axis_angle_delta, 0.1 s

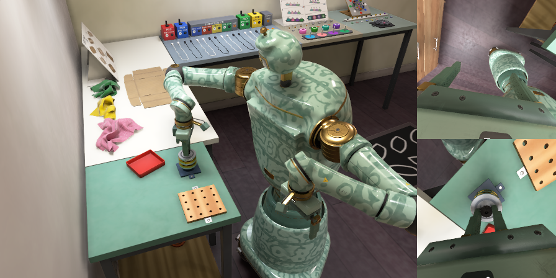R 420 -200 96, 0 0 -100, 62 79 0, 25. L 313 320 135, -9 0 -100, 0 -100 0, 110. Base. Camera 843 780 924, -38 -71 -59, -87 50 -4

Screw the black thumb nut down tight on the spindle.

right position: 0.0 -0.1 0.0; rotation: 0.00 0.02 -1.00 2.0; gripper: 1.9
left position: 0.0 0.0 0.0
base: 0.0 0.0 0.0
